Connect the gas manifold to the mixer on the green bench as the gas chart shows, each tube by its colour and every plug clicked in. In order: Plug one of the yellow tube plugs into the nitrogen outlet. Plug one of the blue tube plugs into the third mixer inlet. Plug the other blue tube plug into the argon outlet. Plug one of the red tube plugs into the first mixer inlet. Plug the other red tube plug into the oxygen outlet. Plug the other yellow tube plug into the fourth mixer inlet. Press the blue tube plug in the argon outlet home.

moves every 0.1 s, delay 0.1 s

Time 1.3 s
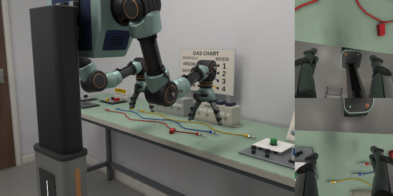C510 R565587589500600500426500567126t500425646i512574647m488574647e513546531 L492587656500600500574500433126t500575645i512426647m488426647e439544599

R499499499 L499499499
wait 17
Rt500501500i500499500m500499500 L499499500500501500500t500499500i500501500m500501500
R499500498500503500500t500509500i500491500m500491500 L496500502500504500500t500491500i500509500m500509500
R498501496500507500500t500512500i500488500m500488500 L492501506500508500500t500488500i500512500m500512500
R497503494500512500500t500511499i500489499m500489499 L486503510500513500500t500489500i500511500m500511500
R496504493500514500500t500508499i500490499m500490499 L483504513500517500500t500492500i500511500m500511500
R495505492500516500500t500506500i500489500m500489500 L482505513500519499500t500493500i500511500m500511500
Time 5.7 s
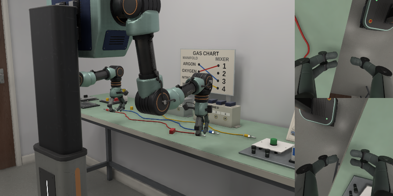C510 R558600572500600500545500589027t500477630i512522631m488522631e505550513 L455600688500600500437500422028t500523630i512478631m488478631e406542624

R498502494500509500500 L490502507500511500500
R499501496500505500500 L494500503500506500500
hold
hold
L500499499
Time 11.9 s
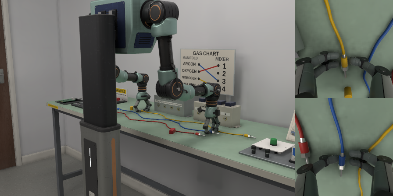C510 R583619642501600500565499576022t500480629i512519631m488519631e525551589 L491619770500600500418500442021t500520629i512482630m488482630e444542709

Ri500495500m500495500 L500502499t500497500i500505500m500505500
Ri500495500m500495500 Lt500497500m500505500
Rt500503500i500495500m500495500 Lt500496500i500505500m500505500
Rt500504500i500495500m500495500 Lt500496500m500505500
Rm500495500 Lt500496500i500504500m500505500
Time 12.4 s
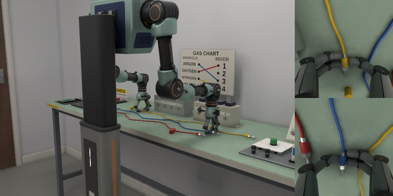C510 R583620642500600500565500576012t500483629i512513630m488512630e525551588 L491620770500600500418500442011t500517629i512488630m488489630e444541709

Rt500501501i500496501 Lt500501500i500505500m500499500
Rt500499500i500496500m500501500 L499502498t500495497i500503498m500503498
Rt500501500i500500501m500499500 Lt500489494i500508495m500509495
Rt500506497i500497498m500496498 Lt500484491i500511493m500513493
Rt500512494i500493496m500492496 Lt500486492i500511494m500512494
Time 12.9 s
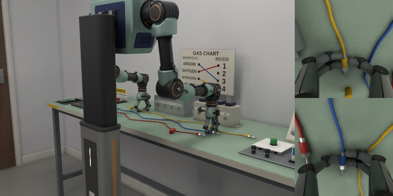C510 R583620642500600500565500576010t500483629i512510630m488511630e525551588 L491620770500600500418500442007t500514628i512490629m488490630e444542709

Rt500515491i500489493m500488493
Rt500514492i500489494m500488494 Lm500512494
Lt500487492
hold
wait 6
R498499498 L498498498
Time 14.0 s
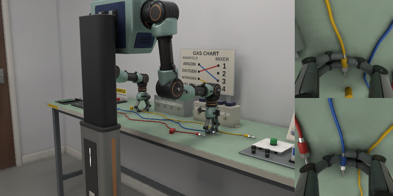C510 R583620642501600500565499576007t500486628i512510629m488511629e525551588 L491620770500600501418500442007t500514628i512490629m488490629e444542709

R498495498 L498494498
R499489498 L499488498
R500482499 L500482499
R499483499 L499483499
L499490499
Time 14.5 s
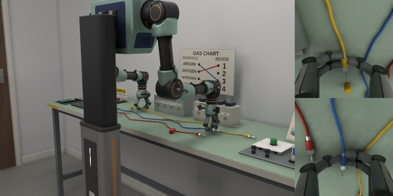C510 R583614642500600500565500576007t500486628i512510629m488510630e524551588 L491614770500600500418500442007t500514628i512490629m488490630e441542709

hold
hold
hold
R500499499
L500498498500501499500
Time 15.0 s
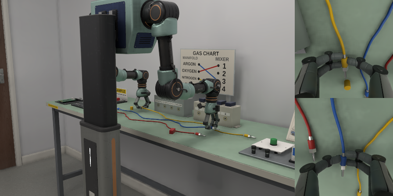C510 R583614642500600500565500576007t500486628i512510629m488510630e524551588 L491614770500600500418500442007t500514628i512490629m488490630e441542709

R500496500501496500500 L502494497500505499500
R500493501501491500500 L504491494500509500500
R500490502501486500500 L507487491500513500500
R499488504502483500500 L509484488500517500500
R499487506502481500500 L510484487500519500500
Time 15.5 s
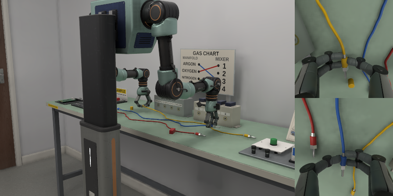C510 R583610643500600502551499586007t500486628i512510629m488510630e524551588 L494609767500600500409500457007t500514628i512490630m488490630e441543707

R499488506502480500500 L511486485500520500500
R500489507502480499500 L512488485500520500500
R500490508502480500500 L513490484500520500500
R499491509502480500500 L514493483500520501500
R499491510502481500500 L515495481500519500500
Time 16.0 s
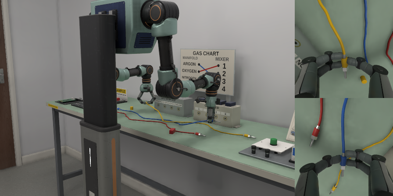C510 R583606647499600504521496598007t500486628i512510629m488510630e525551590 L499604760500600500401500488007t500514628i512490630m488490630e443544703

R499492510502481500500 L516495482500519500500
R500493511502480500500 L515496482500520500500
R500495512502480500500 L515496481500520500500
R500496513502481500500 L515496481500519500500
R499496513502480500500 L515496481500519500500
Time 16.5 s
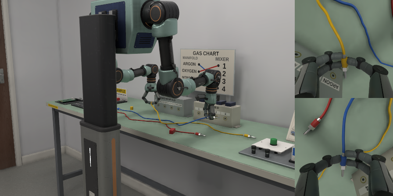C510 R583602654497600508483492598007t500486628i512510630m488510630e526550596 L508602750500600500404500527007t500514628i512490630m488490630e451546695

R499496513502481500500 L515497482500519500500
R499495513503481500500 L515497481500520500500
R499496514503480500500 L516496481500520500500
R500497513502480500500 L515496481500520500500
R500498512502480499500 L515497482501519500500
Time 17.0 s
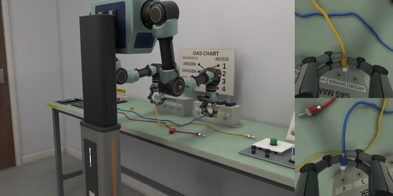C510 R583601661494599510450488586007t500486628i512510630m488510630e528549601 L517601741500600500419500558007t500514628i512490630m488490630e458547687

R501499511502481499500 L514499484501519500500
R501501511502481500500 L514501486500519500500
R502505512502485500500 L513506489500516500500
R504510514501489500500 L514512492500512500500
R505517513500494500500 L513518498
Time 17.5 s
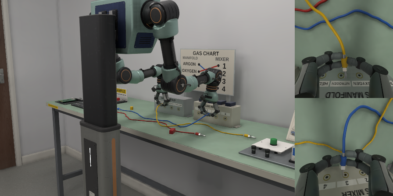C510 R584603668491599511428486568007t500486628i512510630m488510630e531547606 L524603735500600501440500580007t500514628i512490630m488490630e464546682

R507520511 L511521503500502499500
R504514506 L505515503
L501505501
R499499499501500499500
hold
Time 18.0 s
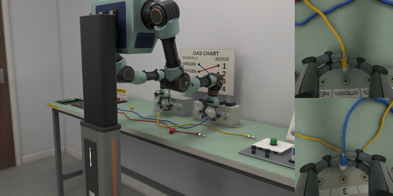C510 R586609671491599510426486566007t500486628i512510630m488510630e534545609 L527610736501600500441500581007t500514628i512490630m488490630e466545684

hold
hold
R501499502 L501499502
R502499505499499501500 L502499503
R502498505 L502498503
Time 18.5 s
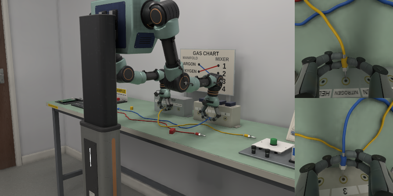C510 R587609672491599510426486566007t500486628i512510630m488510630e535545610 L528609736501600500441500581007t500514628i512490630m488490630e467545685

R502498503 L502498502
R503499503 L503498503
R505499504 L505499504
R506499505 L506499505
R507499506 L506499506
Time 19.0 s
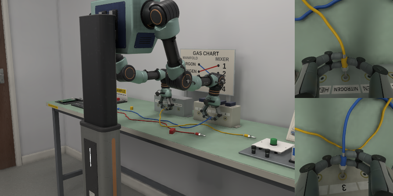C510 R589609674490599510426486565007t500486628i512510630m488510630e538543612 L530609738501600500441500581007t500514628i512490630m488490630e469543687

R507499506 L506498506
R506499506 L506499506
R507498506 L507498506500501500500
R508498507 L508498508
R508499507 L508499508500500500500
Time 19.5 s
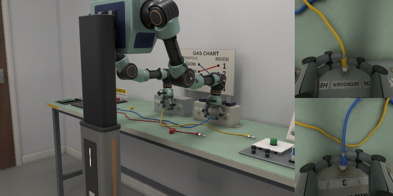C510 R591610677490599509426486565007t500486628i512510630m488510630e542541615 L533609741500600500442500581007t500514628i512490630m488490630e472541691

R509498508 L508498508
R510498508501500499500 L509498508
R511498509 L510498509
R510498509 L511498510
R509499508t500514492i500488494m500487493 L509499509
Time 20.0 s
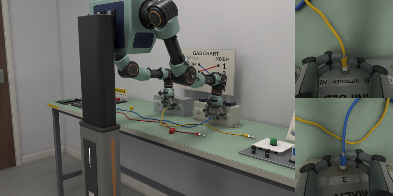C510 R593609678490599510426486565007t500486628i512510630m488510630e544539617 L534609742500600500441500581007t500514628i512490630m488490630e474539693

R507498506
hold
R504498503 L503498503
R501498501 L501498500
R499498499 L499498499
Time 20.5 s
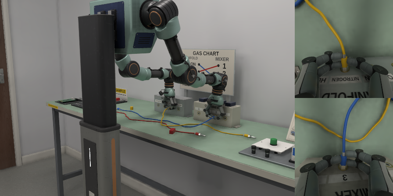C510 R594609679491599510426486565007t500487628i512510630m488511630e544539617 L535609743500600500441500581007t500514628i512490630m488490630e474539693

R498498497 L497498497
R497498497 L497498497
hold
hold
R499499499m500487493 L498499498i500512494m500513493
